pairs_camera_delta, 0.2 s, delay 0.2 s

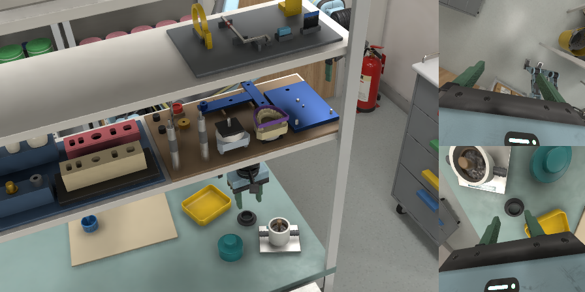R 88 162 1453, 7 76 65, -92 30 -25, 52. L 443 -279 1830, 7 76 64, -72 49 -50, 110. Base. Camera 1161, -7 -76 -64

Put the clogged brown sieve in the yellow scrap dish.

R: position x=+55 y=+9 z=-63 rotation rx=+0.0 ry=-0.1 rz=+0.1 grip=-16 | L: position x=+1 y=+0 z=+0
